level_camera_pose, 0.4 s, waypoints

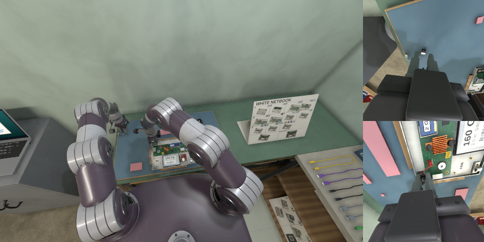R -167 793 399, 0 100 0, 16 0 -99, 13. L -384 796 488, 0 100 0, 97 0 -24, 24. Base. Camera 851, 0 81 58, 100 0 0
R458698350500600500516500401013 L404699372500600500597500476024 B500500500

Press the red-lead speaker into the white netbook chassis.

R458700351500600500516500401000
